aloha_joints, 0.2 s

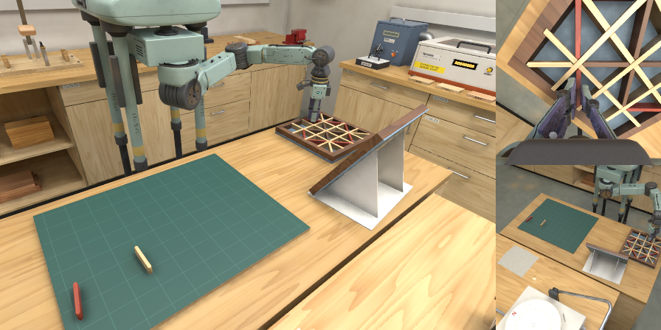R joints -117 98 82 95 -98 -97 -26, 420 494 47, 1 1 -100, 73 -69 0, 7. Torso joints 618. Base. Camera 1146 -441 548, -65 53 -55, 61 79 4
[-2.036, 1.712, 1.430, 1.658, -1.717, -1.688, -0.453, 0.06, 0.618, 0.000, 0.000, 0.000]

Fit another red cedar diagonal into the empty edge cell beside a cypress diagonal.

[-2.036, 1.707, 1.434, 1.659, -1.713, -1.686, -0.453, 0.00, 0.618, 0.000, 0.000, 0.000]
